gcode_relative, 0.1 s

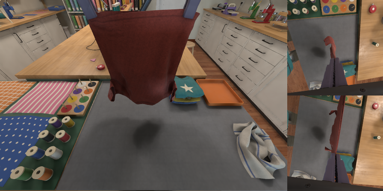R 467 -107 1217, 10 14 -99, 99 0 10, 3. L 466 124 1216, 11 -21 -97, 99 5 10, 2. Base. Head 0 46. Camera 151 0 1257, 70 0 -72, 0 -100 0

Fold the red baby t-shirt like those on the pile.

T1 G91 G1 X-3.1 Y3.1 Z-0.1 A0.3 B0.4 C-1.1 S1.9
T2 G91 G1 X1.3 Y2.8 Z-0.4 A0.4 B0.0 C-1.1 S0.0
